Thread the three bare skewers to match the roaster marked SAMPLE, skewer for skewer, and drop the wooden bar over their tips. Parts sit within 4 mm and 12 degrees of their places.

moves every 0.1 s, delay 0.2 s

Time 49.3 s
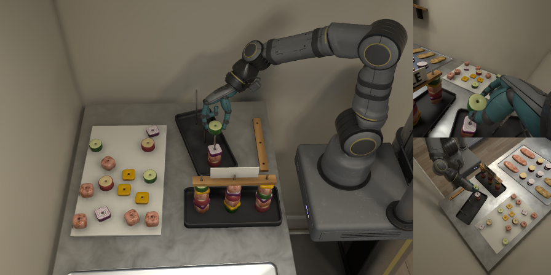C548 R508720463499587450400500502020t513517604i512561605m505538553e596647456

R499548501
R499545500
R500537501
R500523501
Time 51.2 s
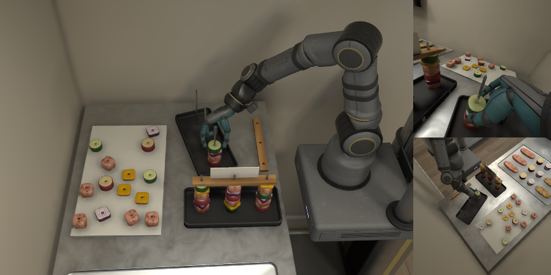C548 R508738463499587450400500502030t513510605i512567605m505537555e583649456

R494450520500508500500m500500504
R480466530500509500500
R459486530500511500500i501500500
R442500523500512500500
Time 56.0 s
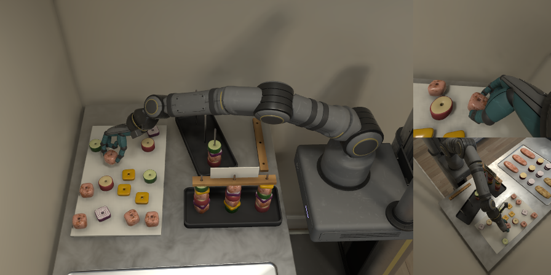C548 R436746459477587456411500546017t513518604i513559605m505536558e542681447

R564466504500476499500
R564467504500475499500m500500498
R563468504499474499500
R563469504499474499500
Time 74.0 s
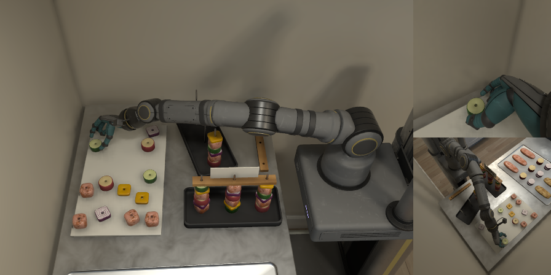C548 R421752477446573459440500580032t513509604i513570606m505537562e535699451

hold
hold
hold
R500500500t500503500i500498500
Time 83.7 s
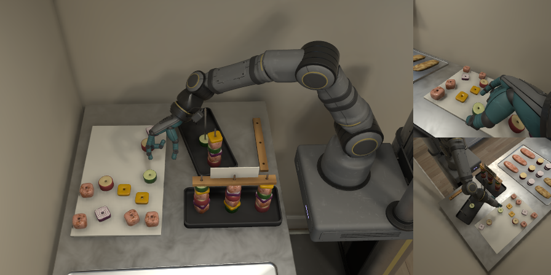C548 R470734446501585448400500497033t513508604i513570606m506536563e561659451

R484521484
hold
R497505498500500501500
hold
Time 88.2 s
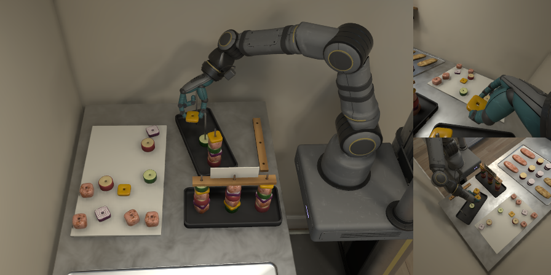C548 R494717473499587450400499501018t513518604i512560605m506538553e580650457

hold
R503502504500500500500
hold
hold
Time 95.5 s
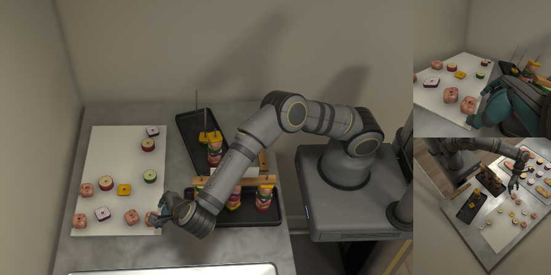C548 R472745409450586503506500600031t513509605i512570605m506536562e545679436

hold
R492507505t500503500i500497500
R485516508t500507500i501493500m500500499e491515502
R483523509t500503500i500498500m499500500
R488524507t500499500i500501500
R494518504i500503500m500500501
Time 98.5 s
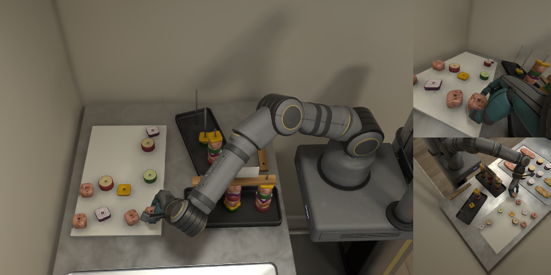C548 R468745412450586503506500600017t513519604i514560605m505536558e543682437

R528449533500486499500
R532458539500481500500m500500498
R533470542500477500500
R533479544501476500500
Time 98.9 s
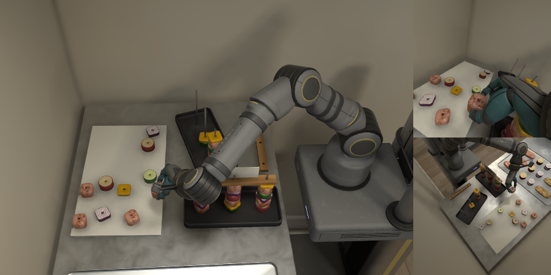C548 R474727419450587497496501600017t513518604i514559605m505536555e552667445

R531486544501475499500m500501499
R529491544501475499500
R526493544500476499500
R524494544500476499500
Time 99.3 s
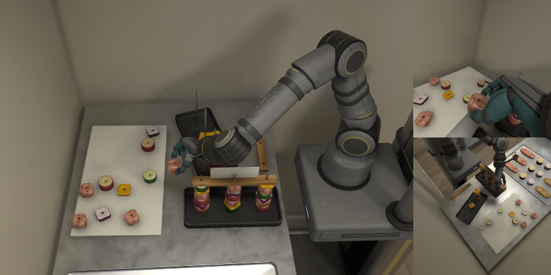C548 R484720432452586484469500595017t513518604i514559605m505537554e575652453

R521493544500476500500
R518492545500475501500
R515491545500476501500
R513490545500477502500
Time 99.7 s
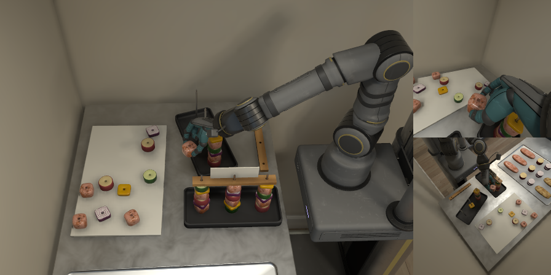C548 R492719445460587472446501584017t513518604i514559605m505537553e597647446

R512492546500478501500
R511494548500478501500
R511495551500478500500e502501531
R510496556500478500500t503513497m500501499
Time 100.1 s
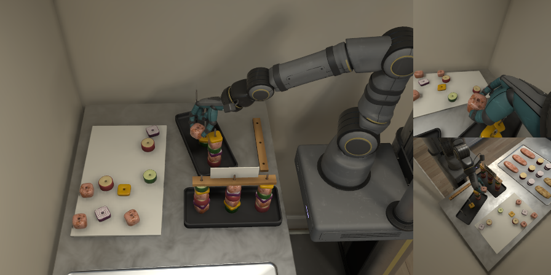C548 R497716458467587463426501568017t513518604i514559605m505537553e605647449

R509496556500480501500
R507497550501485501500
R504498539501491501500
R502499524
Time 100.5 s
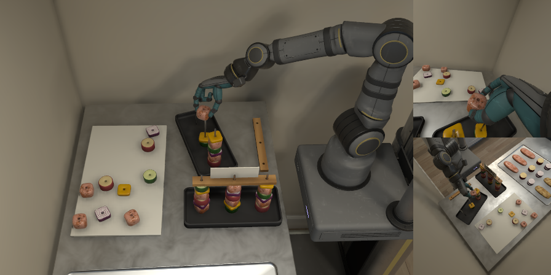C548 R501715475476586455413502549018t514518604i514559605m505538553e604647458

hold
hold
hold
hold
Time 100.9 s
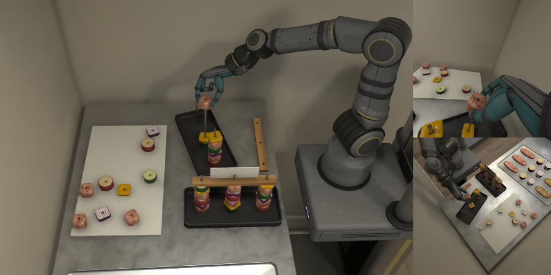C548 R502715482478587455410500544018t514518604i514559605m505538552e600647458

hold
Rt500513497
hold
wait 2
R499500500500499500500
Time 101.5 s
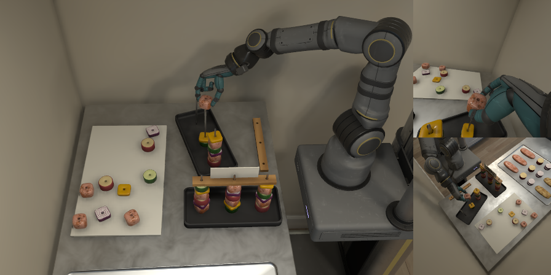C548 R502715483478587455410500544018t514518604i514559605m505538552e600647458

hold
hold
R499500500500500500500
hold
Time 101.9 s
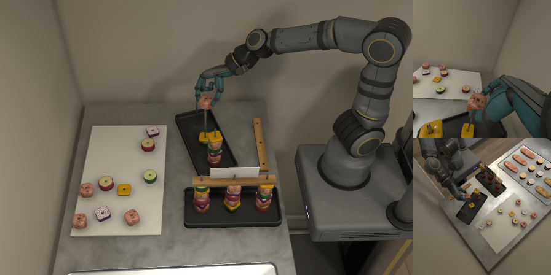C548 R502715483478587455410500544018t514518604i514559605m505538552e600647458

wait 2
R499502500
R499505501
R499506501
R499506501
R499506500
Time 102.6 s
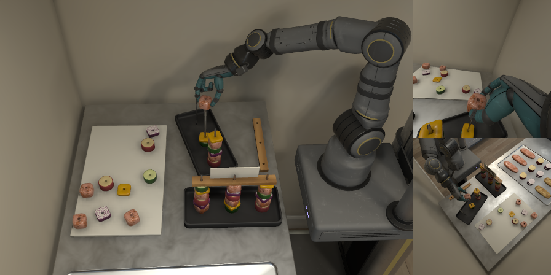C548 R501715483478587455410500544018t514518604i514559605m505538552e599647458

R499506500
R499506500
R500505500
R500504500
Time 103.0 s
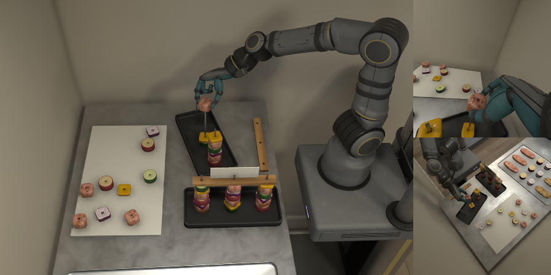C548 R501717483478587455410500544018t514518604i514559605m505538552e598647458

hold
hold
R499500501
hold
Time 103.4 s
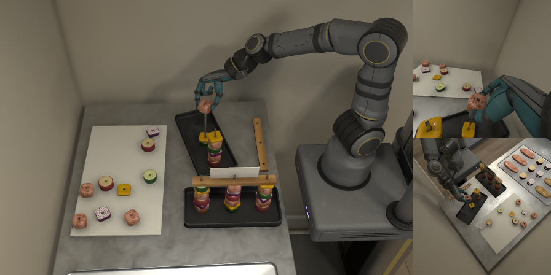C548 R501719482478587455410500544018t514518604i514559605m505538552e597647458

hold
R499510500
R499522500
R499539500
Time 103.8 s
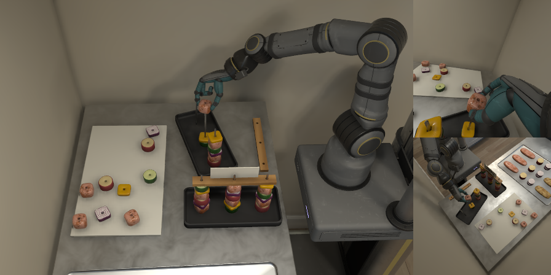C548 R501719483478587455410500544018t514518604i514559605m505538552e597647458

R499550500
R499556501
R500556501
R500547502
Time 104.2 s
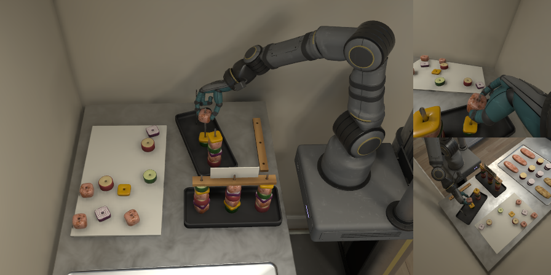C548 R501731482479587455410501544018t513518604i514559605m505538552e589648455

R500536501
R500522501
hold
hold
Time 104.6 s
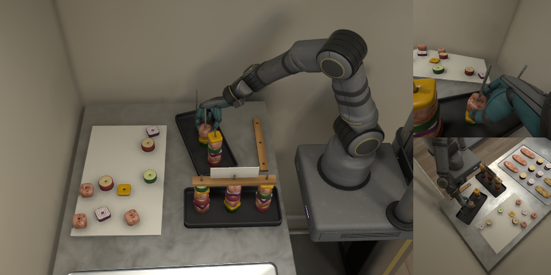C548 R501745482478587455410500544018t513518604i514559605m505538552e575652453

hold
hold
Rt501510498i500490497
R499501500t500503499i500497499
Rt500499500i500501500
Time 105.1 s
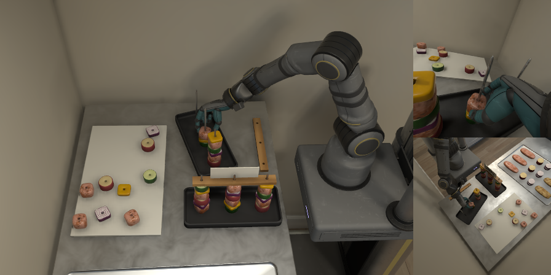C548 R501747483478587455410500544018t513518604i514559605m505538552e572653453

Rt500499500i501501500
Rt500499500i501502500
R500498500t500498500i500502500
R500487500t500495500i500506500m500499501
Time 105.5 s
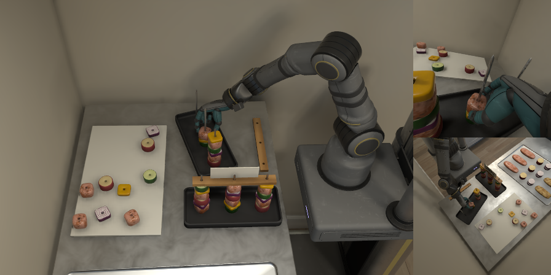C548 R501747483478587455410500544021t513516604i513561605m505538552e572653452

R500473500t500491500i500509500m500499505
R497455500500501500500t499493500i499508500m500498506
R493442499500503500500m500499506
R482437497500504500500m500500505
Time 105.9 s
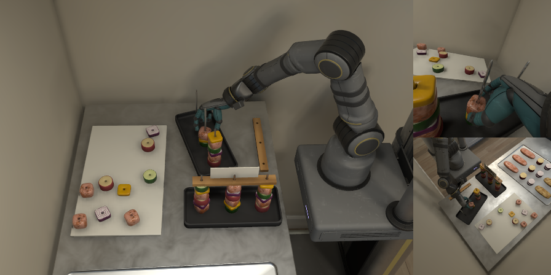C548 R501744482478587455410500544028t513511604i514567605m505537554e575651453

R469440494500506501500m500500504
R454455489500507500500
R442473484500507500500
R435492478500507500500
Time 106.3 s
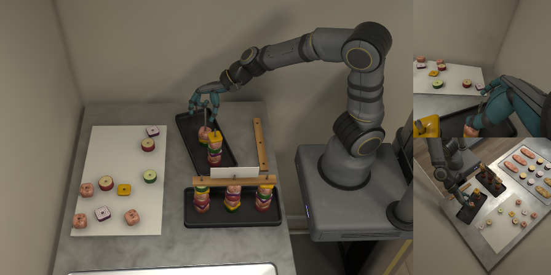C548 R497726481477587456412500547034t513507604i513571605m505536561e588648455

R432506474500507501500e446519472
R434516470500507501500
R436522466500507501500
R439525462500507501500
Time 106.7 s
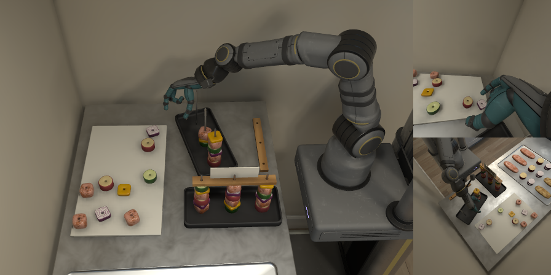C548 R478720476474587458416501554034t513507604i513571605m505536562e577651449

R442526459500506501500
R445528456500505501500
R448529453
R452532454
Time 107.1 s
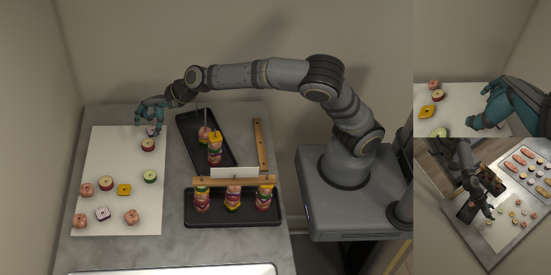C548 R458727465471587460420500559034t512507604i513571605m505536562e562660440

R458534456
R468535465
R478533475
R488524486
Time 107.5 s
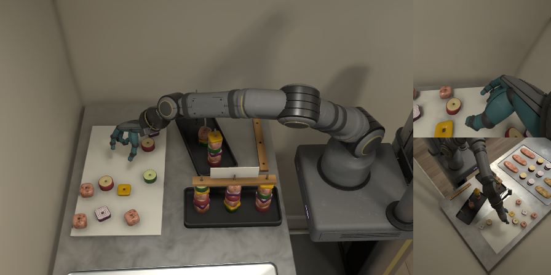C548 R443736451470587461421500561034t512507604i513571605m505536562e551673432

hold
hold
hold
hold
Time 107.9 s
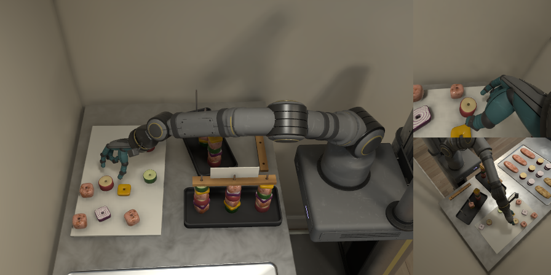C548 R437744444469587461421500561034t512507604i513571605m505536562e546681430

hold
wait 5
R493508497t500501500i500499500
R486517493
R485526492
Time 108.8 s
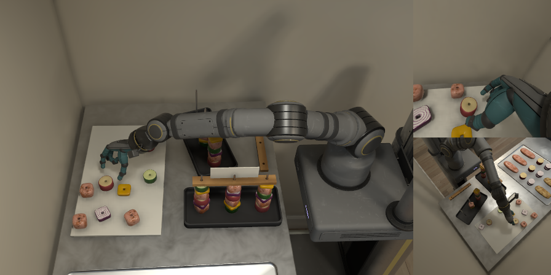C548 R437745444469587461421500562034t512507604i513571605m505536562e546681430

R489527494499501500500
R495520497
hold
R499504501500500500500
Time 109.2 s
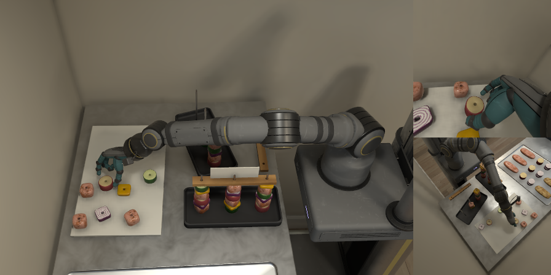C548 R433751442469587461421500562033t513507604i513570605m505536562e543688430

R500501501
hold
hold
R500500500t500505500i500495500
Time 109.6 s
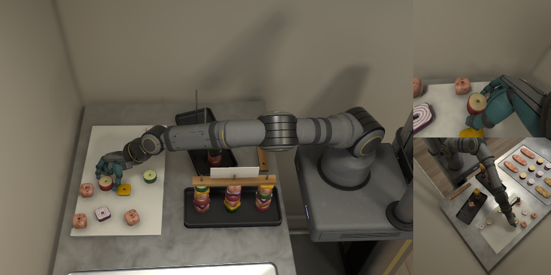C548 R433754441469587461422500562033t513507604i513570605m505536562e542689430

hold
Rt500505500i500495500
Rt500504500i500495500
Rt500504500i500495500
Rt500504500i500495500
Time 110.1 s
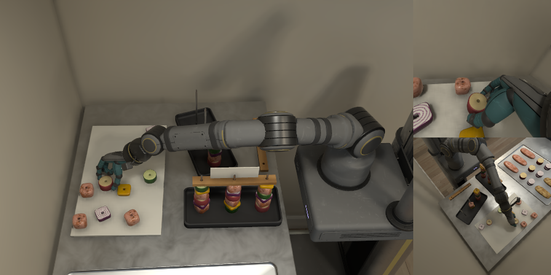C548 R433754441469587461422500562026t513512604i513565605m505536562e542689430

Rt500502500i500498500
R501498501t501507499i501493499m500500499
R502488502t501512498i502488497m500500497e503495497
R506476504t501513498i502487497e508486496
R519466513t501514498i501486497m500500497e516469498
R534463521m500500497
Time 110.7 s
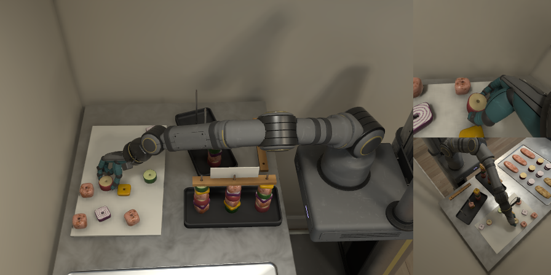C548 R433754441469587461422500562022t513515604i513562605m505536561e542689430

R547463529500497500500
R554465533500494500500m500500497
R557467534500488500500
R558468535500484499500
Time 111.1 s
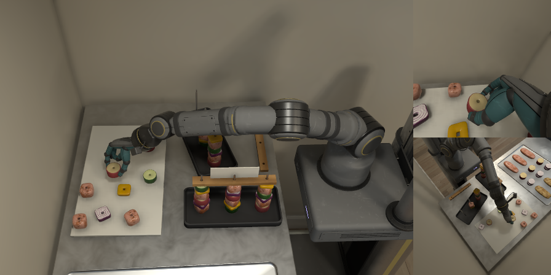C548 R441743447469586461421500562022t513515604i513561605m505536557e548677431

R558468535500480499500m500500498e539460536
R558469535500477499500e538469531
R558469535500476500500e535475528
R558470536500475500500m500501499
